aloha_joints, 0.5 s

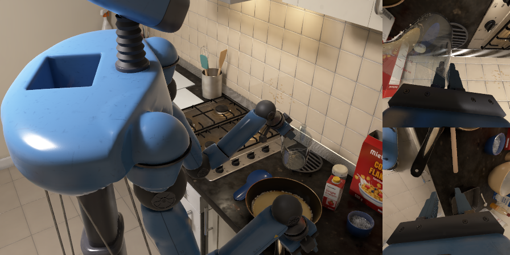R joints -8 4 133 3 -113 74, 473 -151 185, 39 10 -91, 82 40 40, 42. L joints 17 15 115 -7 -87 -1, 595 399 211, 60 31 -74, -35 93 10, 12. Torso joints 789. Base. Camera 108 -810 1066, 6 84 -55, 100 -8 -2
[0.291, 0.259, 2.003, -0.124, -1.526, -0.011, 0.13, -0.134, 0.072, 2.313, 0.054, -1.969, 1.297, 0.45, 0.789, 0.000, 0.000, 0.000]

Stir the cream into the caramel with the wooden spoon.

[0.501, 0.575, 1.495, 0.263, -1.525, -0.438, 0.00, -0.135, 0.072, 2.313, 0.053, -1.969, 1.297, 0.45, 0.789, 0.000, 0.000, 0.000]
